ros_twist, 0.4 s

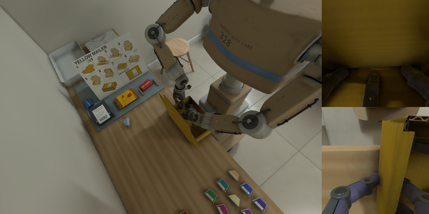R 318 -125 26, 15 7 -99, 4 100 7, 3, tips 0 1 144, 0 20 144. L 322 -95 16, -3 -74 -67, 100 -5 0, 80, tips 0 48 146, 0 -49 146. Base. Camera 615 285 950, -19 -44 -88, -81 57 -11

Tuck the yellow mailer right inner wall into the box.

right_twist: {linear: {x: 0.000, y: 0.005, z: 0.002}, angular: {x: -0.02, y: 0.01, z: 0.00}}
right_gripper: {position: 0.000}
right_thumb: {thumb_x: 0.000, thumb_y: -0.048, thumb_z: 0.034}
right_index: {index_x: 0.000, index_y: 0.069, index_z: 0.036}
left_twist: {linear: {x: -0.001, y: 0.000, z: 0.000}, angular: {x: 0.00, y: 0.00, z: 0.00}}
left_gripper: {position: 0.080}
left_thumb: {thumb_x: 0.000, thumb_y: 0.003, thumb_z: -0.001}
left_index: {index_x: 0.000, index_y: 0.000, index_z: 0.000}
cmd_vel: {linear: {x: 0.000, y: 0.000}, angular: {z: 0.000}}
